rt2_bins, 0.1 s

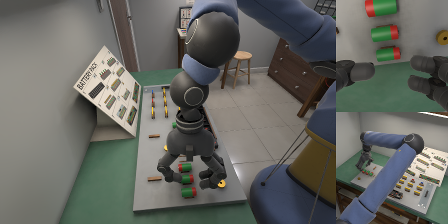R 778 -246 905, 9 19 -98, -76 64 6, 44, tips 0 -34 158, 15 32 160, -15 32 160. Base. Camera 930 -92 1332, -40 -66 -64, -83 55 -5

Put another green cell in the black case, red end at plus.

0 130 129 125 129 128 126 182 128 128 128 128 128 128 128 128 128 128 128 128
